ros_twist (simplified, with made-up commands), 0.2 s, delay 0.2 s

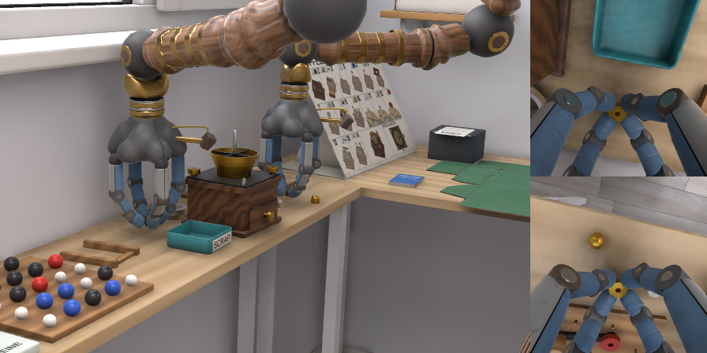R 523 -126 32, -1 5 -100, 64 77 3, 15, tips 0 -18 179, 17 -1 178, -1 17 178, -18 0 179. L 674 196 34, 0 -5 -100, -77 64 -3, 15, tips 0 17 178, 18 0 179, 0 -18 178, -17 0 178. Camera 7 1529 461, 31 -92 -23, -94 -33 4

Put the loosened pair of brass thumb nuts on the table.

right_twist: {linear: {x: 0.000, y: 0.000, z: 0.000}, angular: {x: 0.00, y: 0.00, z: 0.00}}
right_gripper: {position: 0.000}
right_thumb: {thumb_x: 0.000, thumb_y: 0.000, thumb_z: 0.000}
right_index: {index_x: 0.000, index_y: 0.000, index_z: 0.000}
right_middle: {middle_x: 0.000, middle_y: 0.000, middle_z: 0.000}
right_ring: {ring_x: 0.000, ring_y: 0.000, ring_z: 0.000}
left_twist: {linear: {x: 0.000, y: 0.000, z: 0.000}, angular: {x: 0.00, y: 0.00, z: 0.00}}
left_gripper: {position: 0.000}
left_thumb: {thumb_x: 0.000, thumb_y: 0.000, thumb_z: 0.000}
left_index: {index_x: 0.000, index_y: 0.000, index_z: 0.000}
left_middle: {middle_x: 0.000, middle_y: 0.000, middle_z: 0.000}
left_ring: {ring_x: 0.000, ring_y: 0.000, ring_z: 0.000}
